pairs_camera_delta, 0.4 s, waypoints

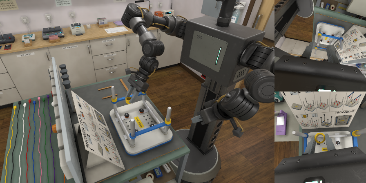R -40 39 925, -47 85 25, -56 -51 66, 32. L 251 106 708, -23 33 92, -91 25 -32, 45. Base. Camera 876, -1 -79 -61

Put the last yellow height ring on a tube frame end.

R: position x=+20 y=+63 z=-94 rotation rx=-0.3 ry=-0.1 rz=+0.0 grip=-32 | L: position x=-1 y=+0 z=+0 rotation rx=+0.0 ry=+0.0 rz=+0.0 | base forward=+0 left=+0 turn_left=+0.0
